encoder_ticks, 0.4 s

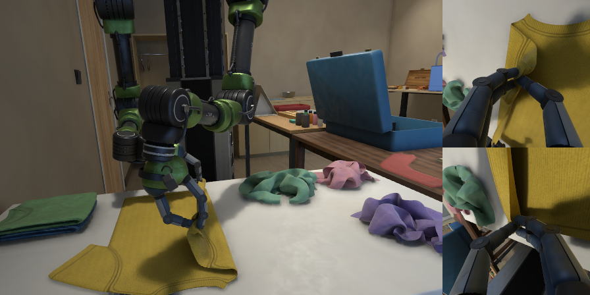R joints -24 -20 102 81 -82 89, 239 65 847, -25 60 -76, 15 -75 -64, 0, tips 0 -6 145, 12 5 146, -12 5 146. L joints -14 14 89 7 -90 129, 541 147 875, -11 45 -89, 41 -79 -45, 0, tips 0 8 145, 12 -4 146, -12 -5 146. Torso joints 678. Base. Camera 1034 303 1149, -95 -19 -24, -18 98 -4
1775,1826,3211,2968,1116,3065,0,0,-6,145,12,5,146,-12,5,146,1883,2208,3060,2125,1020,3516,0,0,8,145,12,-4,146,-12,-5,146,678,0,0,2048

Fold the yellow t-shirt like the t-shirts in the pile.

1856,1841,3131,3046,1041,3008,0,0,18,131,12,-13,136,-12,-14,136,1835,2259,2921,2079,1063,3525,0,0,-15,132,12,14,136,-12,13,137,678,0,0,2048
